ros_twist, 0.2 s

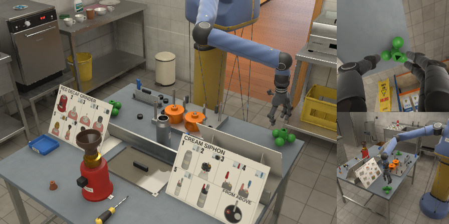R 806 -472 159, 6 10 -99, 13 99 11, 63, tips 0 -44 177, 15 42 178, -15 43 178. Base. Camera 1577 -1929 1192, -64 55 -54, 65 76 -1

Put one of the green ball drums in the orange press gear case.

twist: {linear: {x: 0.110, y: 0.078, z: -0.059}, angular: {x: -0.26, y: 0.21, z: 0.05}}
gripper: {position: 0.064}
thumb: {thumb_x: 0.000, thumb_y: 0.000, thumb_z: 0.000}
index: {index_x: 0.000, index_y: 0.000, index_z: 0.000}
middle: {middle_x: 0.000, middle_y: 0.000, middle_z: 0.000}
cmd_vel: {linear: {x: 0.000, y: 0.000}, angular: {z: 0.00}}
